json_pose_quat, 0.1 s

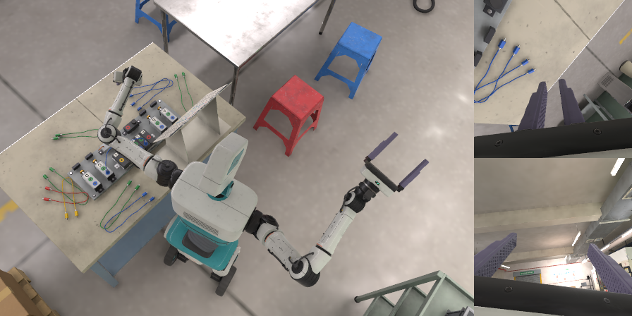R 382 -535 861, 74 -25 63, -13 -96 -23, 128. L 398 742 264, 16 52 -84, -57 74 36, 22. Base. Camera -487 -209 1995, 43 12 -90, 47 -87 10
{"right": {"position": [0.382, -0.535, 0.861], "rotation": [0.012, 0.411, -0.135, 0.901], "gripper": 0.128}, "left": {"position": [0.398, 0.742, 0.264], "rotation": [0.155, -0.269, 0.920, 0.238], "gripper": 0.022}, "base": [0.000, 0.000, 0.000]}

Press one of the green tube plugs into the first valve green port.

{"left": {"position": [0.346, 0.767, 0.253], "rotation": [0.101, -0.192, 0.938, 0.269]}}
